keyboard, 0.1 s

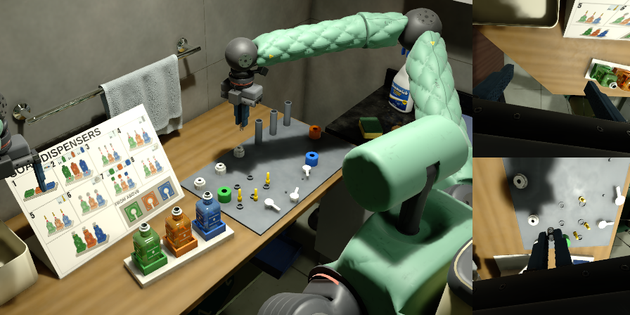R 11 748 1198, 0 100 1, 84 0 -54, 11. L -456 639 741, 0 100 0, 80 0 61, 110. Camera 1776, 0 59 81, 100 1 0

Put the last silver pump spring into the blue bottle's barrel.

R> a9 r1 s25 q5 x2
